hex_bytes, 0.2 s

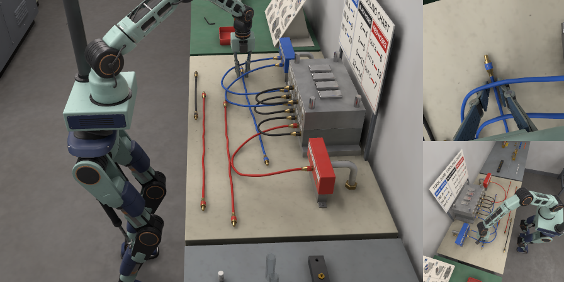R 103 1072 1859, 1 100 7, 100 -1 5, 24. Base. Camera 1095, -2 61 79, 100 3 0

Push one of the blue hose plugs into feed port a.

8AB80C817800800800D42800800800
